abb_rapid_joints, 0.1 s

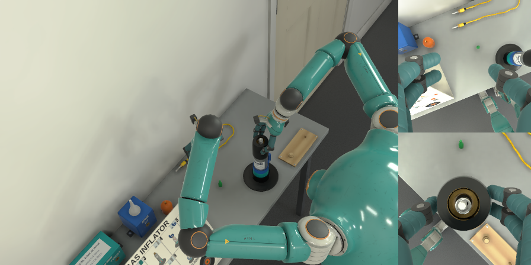R joints 108 66 -74 131 -97 67 -45, 423 -57 226, 29 31 -90, 74 -68 1, 53, tips 0 -37 145, 12 33 147, -12 33 146. L joints 111 71 -53 107 -81 95 -50, 499 163 393, 35 -17 -92, -43 -90 0, 56, tips 0 37 146, 12 -36 146, -12 -36 147. Torso joints 439. Base. Camera -132 773 1637, 44 -42 -80, -78 -61 -11
T_ROB_R: MoveAbsJ [107.5,66.0,-73.8,130.7,-96.9,67.5,-44.8], vmax, fine, tool0;
T_ROB_R: g_MoveTo 53.0;
T_ROB_R: Set_thumb [0.0,-37.1,145.5];
T_ROB_R: Set_index [11.5,32.8,146.5];
T_ROB_R: Set_middle [-11.5,33.3,146.3];
T_ROB_L: MoveAbsJ [111.3,71.3,-52.6,107.2,-81.5,94.9,-50.4], vmax, fine, tool0;
T_ROB_L: g_MoveTo 56.0;
T_ROB_L: Set_thumb [0.0,37.3,145.7];
T_ROB_L: Set_index [11.5,-35.8,146.4];
T_ROB_L: Set_middle [-11.5,-35.8,146.5];
Set_torso [438.7];
Set_base [0.0,0.0,0.0];

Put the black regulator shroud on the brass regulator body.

T_ROB_R: MoveAbsJ [107.3,65.9,-73.9,130.6,-97.2,67.4,-44.9], vmax, fine, tool0;
T_ROB_R: g_MoveTo 38.0;
T_ROB_R: Set_thumb [0.0,-27.6,144.2];
T_ROB_R: Set_index [11.5,25.7,145.5];
T_ROB_R: Set_middle [-11.5,25.8,145.3];
T_ROB_L: g_MoveTo 56.4;
T_ROB_L: Set_thumb [0.0,37.5,145.7];
T_ROB_L: Set_index [11.5,-36.5,146.4];
T_ROB_L: Set_middle [-11.5,-36.8,146.6];
